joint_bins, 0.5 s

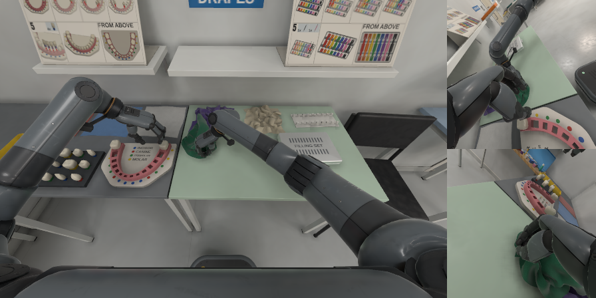R joints 53 10 -49 58 77 -66 -60, 582 83 796, 1 1 -100, -14 99 1, 0, tips 17 41 122, 24 56 124, 6 55 123, -14 43 57. L joints 19 59 -8 112 94 -85 -44, 506 259 982, 0 -1 -100, -20 98 -1, 41, tips 16 -18 123, 26 -75 124, 6 -75 124, -13 -40 67. Torso joints 673. Base. Head 0 52. Camera 124 0 1421, 62 0 -79, 0 -100 0

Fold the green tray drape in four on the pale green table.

123 143 130 164 118 121 161 0 128 128 128 128 128 128 128 128 128 128 128 128 128 128 128 128 128 128 128 109 128 128 128 128 128 128 128 128 128 128 128 128 128 128 128 128 128 128
